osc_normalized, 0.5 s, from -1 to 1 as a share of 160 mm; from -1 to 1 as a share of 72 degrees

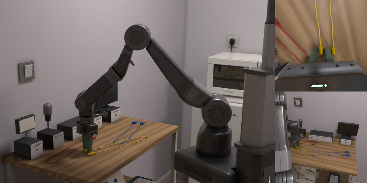R 486 354 21, 0 -1 -100, -100 1 0, 26. Base. Camera -969 1213 667, 77 -60 -22, -61 -79 1

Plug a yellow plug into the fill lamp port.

[0.004, -0.002, -0.034, 0.003, -0.005, 0.000, 1.00, 0.000, 0.000, 0.000]
